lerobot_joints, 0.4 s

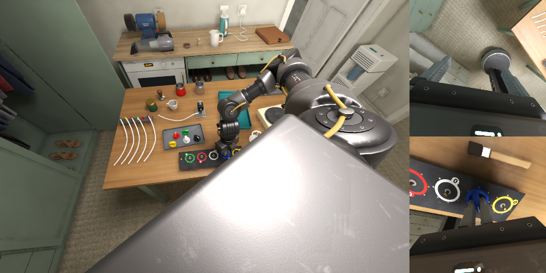R joints 69 54 -115 119 -60 -27 -28, 305 -345 48, -8 -1 -100, -2 -100 1, 11. L joints -29 134 21 112 -60 29 140, 445 449 410, 0 0 -100, 0 -100 0, 110. Torso joints 884. Base. Head -38 57. Camera 101 -40 746, 42 -34 -84, -62 -78 0
{"right_j1.pos": 68.6, "right_j2.pos": 53.7, "right_j3.pos": -115.5, "right_j4.pos": 119.2, "right_j5.pos": -59.5, "right_j6.pos": -27.0, "right_j7.pos": -28.3, "right_grip.pos": 10, "left_j1.pos": -29.0, "left_j2.pos": 134.2, "left_j3.pos": 21.4, "left_j4.pos": 112.4, "left_j5.pos": -60.0, "left_j6.pos": 28.6, "left_j7.pos": 139.9, "left_grip.pos": 100, "t1.pos": 884.0, "forward.pos": 0.0, "left.pos": 0.0, "turn_left.pos": 0.0, "pan.pos": -38.4, "tilt.pos": 57.4}

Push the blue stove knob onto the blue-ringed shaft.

{"right_j1.pos": 69.3, "right_j2.pos": 54.1, "right_j3.pos": -115.1, "right_j4.pos": 120.8, "right_j5.pos": -60.6, "right_j6.pos": -26.8, "right_j7.pos": -27.0, "right_grip.pos": 0, "left_j1.pos": -28.6, "left_j2.pos": 134.1, "left_j3.pos": 21.3, "left_j4.pos": 112.4, "left_j5.pos": -60.2, "left_j6.pos": 28.8, "left_j7.pos": 139.7, "left_grip.pos": 100, "t1.pos": 883.2, "forward.pos": 0.0, "left.pos": 0.0, "turn_left.pos": 0.0, "pan.pos": -38.3, "tilt.pos": 57.3}
